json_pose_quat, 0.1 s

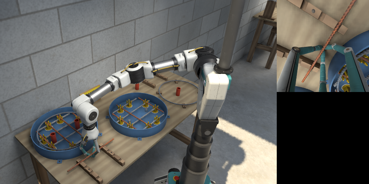R 604 157 16, 0 0 -100, 77 -64 0, 4, tips 0 -8 200, 7 4 200, -8 5 200. Base. Camera 354 1059 1073, 2 -82 -57, -100 -5 4
{"arm": {"position": [0.604, 0.157, 0.016], "rotation": [0.000, 0.905, 0.426, 0.000], "gripper": 0.004, "thumb": [0.000, -0.008, 0.200], "index": [0.007, 0.004, 0.200], "middle": [-0.008, 0.005, 0.200]}, "base": [0.000, 0.000, 0.000]}

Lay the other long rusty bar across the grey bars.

{"arm": {"gripper": 0.000, "thumb": [0.000, -0.002, 0.200], "index": [0.002, 0.001, 0.200], "middle": [-0.003, 0.002, 0.200]}}
